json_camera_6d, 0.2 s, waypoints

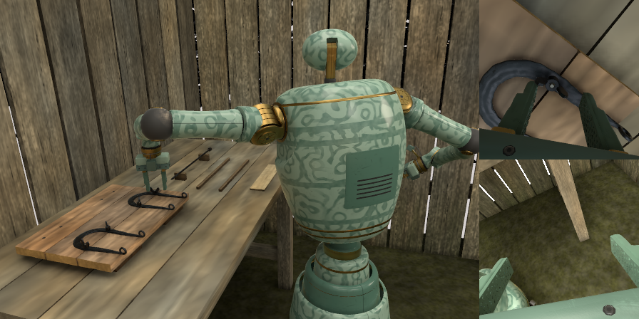R 669 83 1801, -76 43 49, 45 -20 87, 110. L -295 98 1441, 6 94 33, 100 -7 4, 48. Base. Camera 1448, -5 -94 -34
{"right": {"position": [0.669, 0.083, 1.801], "rotation": [-0.476, -0.878, 0.044, 0.447, -0.199, 0.872], "gripper": 0.110}, "left": {"position": [-0.295, 0.098, 1.441], "rotation": [-0.061, -0.331, 0.942, 0.997, -0.073, 0.039], "gripper": 0.048}, "base": [0.000, 0.000, 0.000]}

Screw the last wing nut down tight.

{"right": {"position": [0.670, 0.082, 1.800], "rotation": [-0.474, -0.879, 0.042, 0.448, -0.200, 0.872], "gripper": 0.110}, "left": {"position": [-0.305, 0.099, 1.450], "rotation": [-0.060, -0.333, 0.941, 0.997, -0.070, 0.039], "gripper": 0.048}, "base": [0.000, 0.000, 0.000]}
